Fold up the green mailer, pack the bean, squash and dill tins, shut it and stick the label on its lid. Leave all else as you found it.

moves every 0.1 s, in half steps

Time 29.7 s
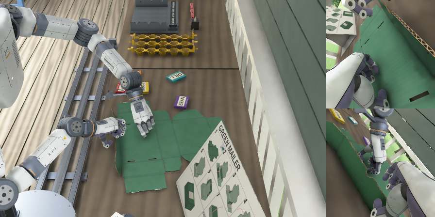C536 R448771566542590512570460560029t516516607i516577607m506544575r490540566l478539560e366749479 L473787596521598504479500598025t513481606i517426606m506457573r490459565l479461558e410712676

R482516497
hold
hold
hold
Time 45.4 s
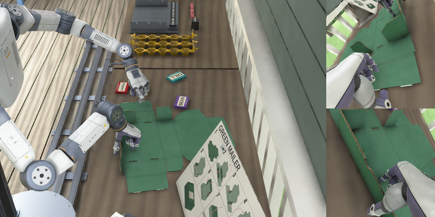C536 R457779563483598487577521560046t515501626i514581629m506544569r490541561l478540555e395744492 L464781646506599489454512588028t516483607i516423608m506457574r490459566l479461559e382711702

L506530496
L504532498
L506524500
L504514494
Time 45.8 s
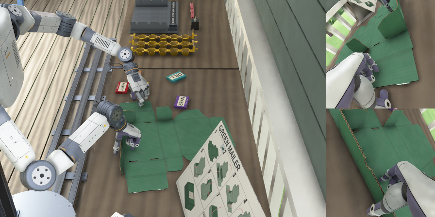C536 R457779563483598487577521560046t515501626i514581629m506544569r490541561l478540555e395744492 L464786645506599489454512588028t516483607i516423608m506457574r490459566l479461559e382713700

L505508488
L507506484
L507506484498500500500
L504498490484500497500
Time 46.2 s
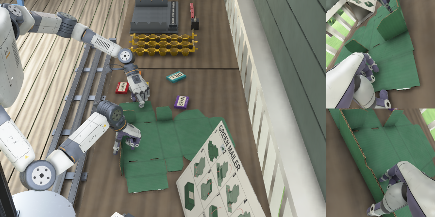C536 R456779563483598487577521560047t515501626i514582629m506544569r490541561l478540555e395744492 L464786643506599489454512588028t516484607i516423608m506457574r490459566l479461559e383714699

L504492498474500497500e484512501
L504494506t501499500
L504502510502500500500
L504512506516500503500
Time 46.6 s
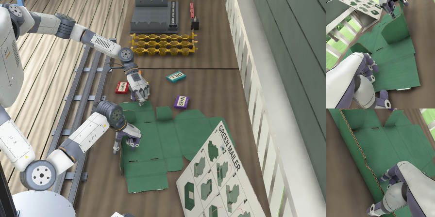C536 R456779563483598487577521560047t515501626i514582629m506544569r490541561l478540555e395744492 L464785643507598480454521586028t516483607i516423608m506457574r490459566l479461559e381715700

L506514498520500503500
L506510490508500502500
L505506488494498500500
L504502494480500499500
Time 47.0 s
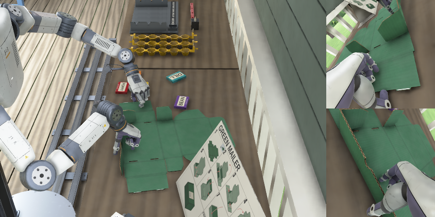C536 R456779563483598487577521560047t515501626i514582629m506544569r490541561l478540555e396744492 L465786643507599486454516587029t516484607i516423608m506457574r490459566l479461559e383714699

L502498496470502497500
L502492498464508494500t501499499
L500486498464514492500
L500478498464522490500
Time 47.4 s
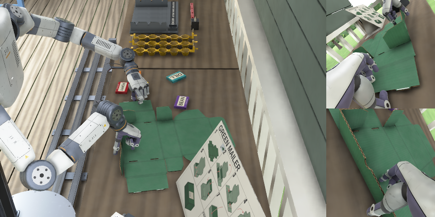C536 R457779563483598487577521560046t515501626i514581629m506544569r490541561l478540555e395744492 L464783642509593464459536584029t515484607i516423608m506457574r490459566l479461559e380720698

L498472496466526488500t502498499
L496470492471526487500
L497466488475526485500
L499446476481522487500e514496497
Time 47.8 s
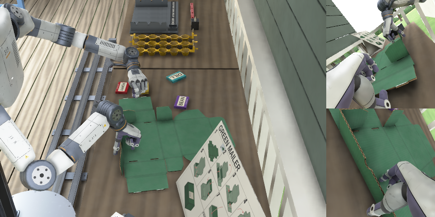C536 R457779563483598487577521560046t515501626i514581629m506544569r490541561l478540555e395744492 L463776641509583445479556580028t516483607i516423608m506457574r490459566l479461559e382724694

L504426464486518489500e512484507
L506426456492512494500e508482510
L510438454498504498500
L510448448506500500500t499501500
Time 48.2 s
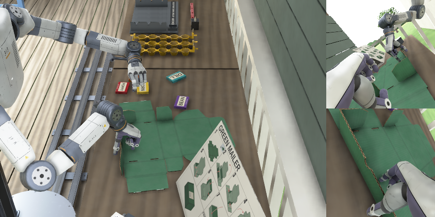C536 R456779563483598487577521560047t515501626i514582629m506544569r490541561l478540555e396744492 L463762634508579439489561578027t517482606i516423608m506457574r490459566l479461559e383720695

L511454438510500502500
L511460430514500503500
L513470425518500503500
L514478419518500503500e541478488
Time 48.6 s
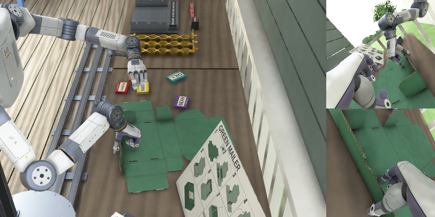C536 R456779563483598487577521560047t515501626i514582629m506544569r490541561l478540555e396744492 L464753621508584446489554583027t516483606i516423608m506457574r490459566l479461559e388717695

L514486415518500503500e547478480
L514496417516500503500
L513504423514500503500
L513510433
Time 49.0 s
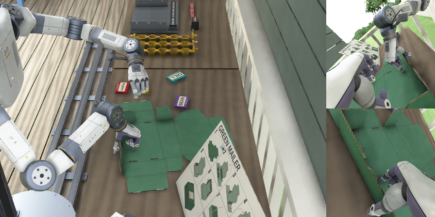C536 R456779563483598487577521560047t515501626i514582629m506544569r490541561l478540555e396744492 L466750602506591459488542590027t516483606i516423608m506457574r490459566l479461559e397713690

L512512445498500500500
L512522450
L512532456496498500500
L510540462496500500500e511520472
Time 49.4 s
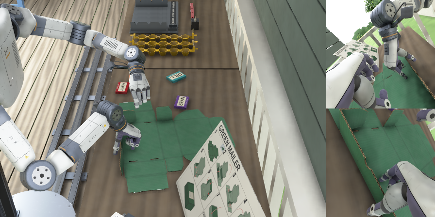C536 R457779563483598487577521560047t515501626i514582629m506544569r490541561l478540555e396744492 L467754591506590458488543590027t516483606i516423608m506457574r490459566l479461559e402717683

L509548468498500500500
L509548476502500500500
L507546484504500500500
L506542492506500500500
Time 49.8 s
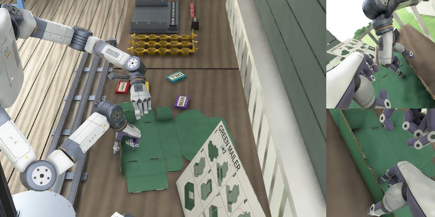C536 R456779563483598487577521560047t515501626i514582629m506544569r490541561l478540555e396744492 L468763585506591458488542590027t516483606i516423608m506457574r490459566l479461559e403721678

L504538496508500502500
L504522498
L504510500
hold
hold
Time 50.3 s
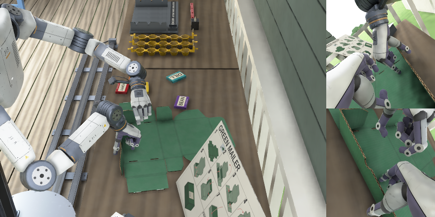C536 R456779563483598487577521560047t515501626i514582629m506544569r490541561l478540555e396744492 L468768585505592461488539591027t516483606i516423608m506457574r490459566l479461559e404722676

L506476506502498500500
L505456518504496502500
L502472554506490502500e486464547
L498504590510486504500
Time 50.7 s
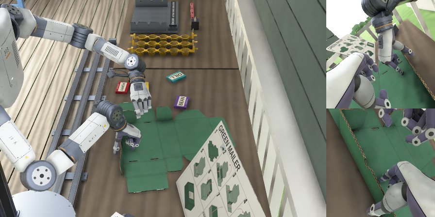C536 R456779563483598487577521560047t515501626i514582629m506544569r490541561l478540555e396744492 L468762588506593463486537592027t516483606i516423608m506457574r490459566l479461559e403717682

L497520612514482507500
L497524614516480507500
L495526610514480505500
L497526610514482505500e456472550
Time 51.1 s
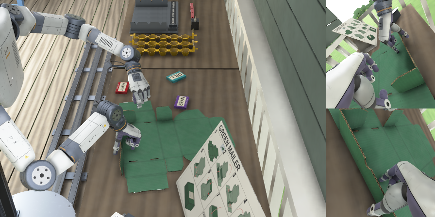C536 R457779563483598487577521560047t515501626i514582629m506544569r490541561l478540555e395744492 L466766614508596474471527592027t516483606i516423608m506457574r490459566l479461559e393712694

L497524612516482507500
L499526612516482507500
L497530602514484505500
L498538592512484505500
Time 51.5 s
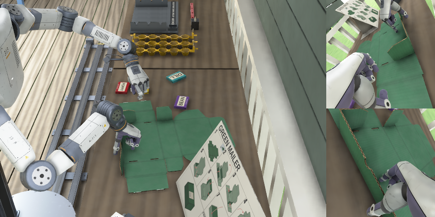C536 R456779563483598487577521560047t515501626i514582629m506544569r490541561l478540555e396744492 L465770637507599485458516589027t516483606i516423608m506457574r490459566l479461559e384707702

L501554558508490504500
L503566526504496502500
L504548502
L504520500
